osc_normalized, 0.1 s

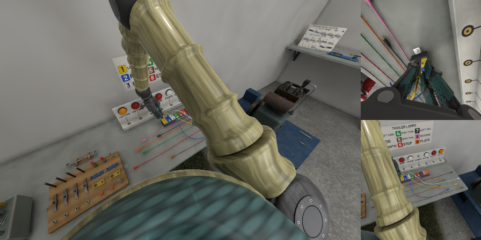R 732 -165 97, -17 -28 -95, 85 -53 0, 11. Base. Head -26 49. Camera 120 -35 745, 59 -29 -76, -44 -90 0

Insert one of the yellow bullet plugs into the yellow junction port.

[0.018, -0.009, -0.033, 0.000, 0.000, 0.000, 1.00, 0.000, 0.000, 0.000, 0.000, 0.000]
